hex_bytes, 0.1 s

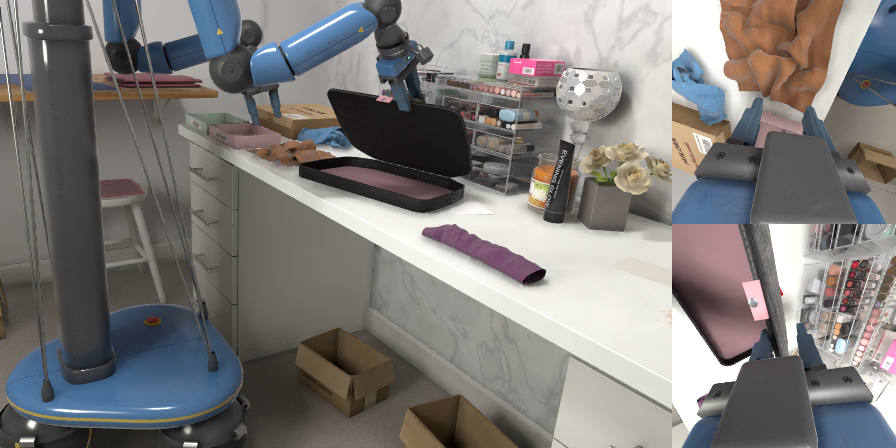R 174 160 1354, 37 83 42, 55 -56 62, 36. L -179 269 1674, 22 97 13, -82 26 -51, 58. Base. Camera 1126, 2 32 95, 100 -6 0

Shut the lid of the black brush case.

7FC79F8007D77FD8039E9800800800800800800617800800800
